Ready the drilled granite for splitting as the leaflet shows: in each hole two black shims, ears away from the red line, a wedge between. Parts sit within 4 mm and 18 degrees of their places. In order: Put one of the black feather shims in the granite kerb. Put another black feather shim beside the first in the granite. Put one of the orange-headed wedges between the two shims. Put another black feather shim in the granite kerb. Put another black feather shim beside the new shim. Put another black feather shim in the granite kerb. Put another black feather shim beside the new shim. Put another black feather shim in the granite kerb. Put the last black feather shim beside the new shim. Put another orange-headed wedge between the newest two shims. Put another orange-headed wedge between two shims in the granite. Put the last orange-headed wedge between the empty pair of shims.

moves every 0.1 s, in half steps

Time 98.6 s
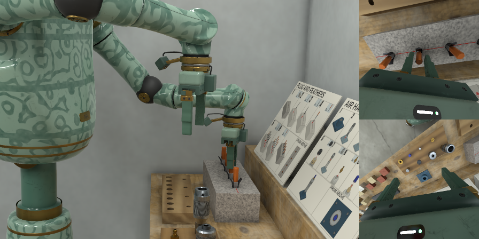C510 R509553523499600500526501597110e456484477 L545603634501600500533499595042e477547659

hold
hold
L498490501
L498472501
L500450500
L500430500
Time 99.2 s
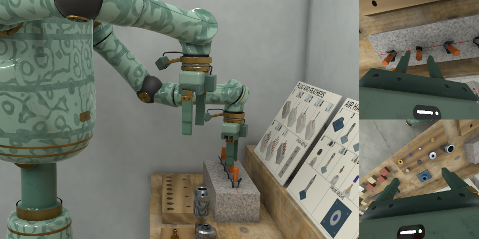C510 R509553523499600500526501597110e456484477 L545598634501600500533499595045e477546659

L500418500
L498418501
L500432500
L500450500e512488496
L500470500
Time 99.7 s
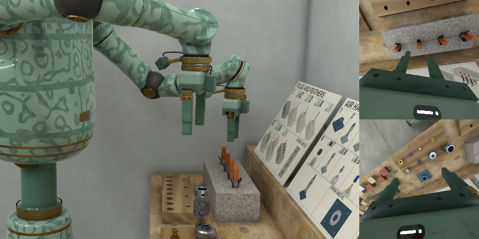C510 R509553523499600500526501597110e456484477 L545580634501600500533499595045e480543661

hold
hold
hold
hold
hold
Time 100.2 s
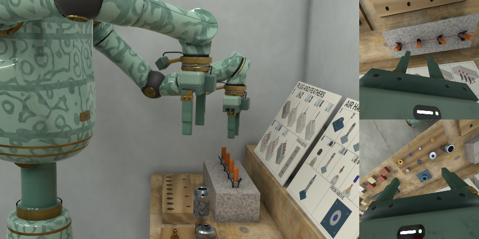C510 R509553523499600500526501597110e456484477 L545579634501600500533499595045e480543661

hold
hold
hold
hold
hold
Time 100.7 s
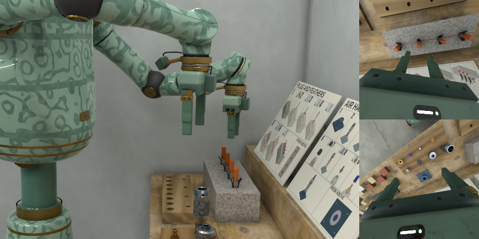C510 R509553523499600500526501597110e456484477 L545579634501600500533499595045e480543661

done
